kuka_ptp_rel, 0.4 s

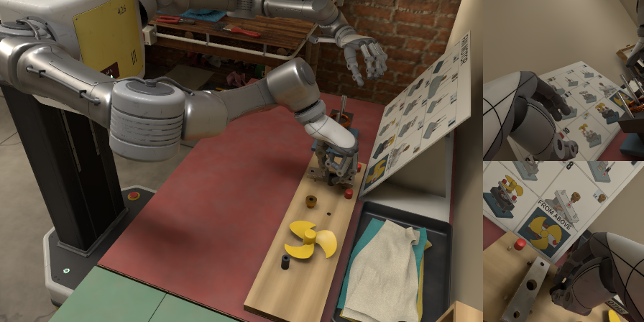R joints 88 40 -91 106 51 -75 92, 694 -41 62, 0 -8 -100, 100 0 0, 6, tips 17 39 134, 25 62 136, 7 61 135, -11 45 63. L joints 26 68 -18 102 125 -27 -44, 690 325 119, 45 -58 -69, -54 43 -72, 39, tips 14 -23 134, 25 -79 136, 7 -79 135, -11 -80 132. Torso joints 564. Base. Camera 785 -778 677, -30 72 -63, 92 39 1

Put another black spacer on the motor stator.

R: PTP_REL {A1 4.25, A2 0.54, A3 2.36, A4 0.58, A5 5.14, A6 -1.38, A7 -2.82}
R: GRIP(0.0)
R: SET_thumb({thumb_x 0.0, thumb_y -0.9, thumb_z 0.6})
